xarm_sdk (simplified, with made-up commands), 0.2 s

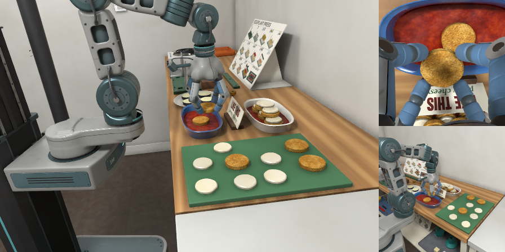R 469 106 84, -1 9 -100, 57 82 7, 55, tips 0 -37 157, 37 0 157, 0 37 157, -36 0 157. Base. Camera 496 -712 390, -10 90 -42, 99 7 -8
arm.set_servo_cartesian([469.3, 106.0, 84.1, 175.9, -3.3, 145.4])
arm.set_gripper_position(289)
arm.move_thumb(0.0, -36.6, 157.1)
arm.move_index(36.7, 0.0, 157.4)
arm.move_middle(0.0, 37.0, 157.2)
arm.move_ring(-36.3, 0.0, 157.3)
base.move(0.0, 0.0, 0.0)

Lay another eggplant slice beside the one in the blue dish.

arm.set_servo_cartesian([447.0, 153.5, 82.1, 174.9, -4.7, 145.9])
arm.set_gripper_position(268)
arm.move_thumb(0.0, -35.2, 156.4)
arm.move_index(34.1, 0.0, 156.3)
arm.move_middle(0.0, 34.6, 156.4)
arm.move_ring(-34.2, 0.0, 156.2)
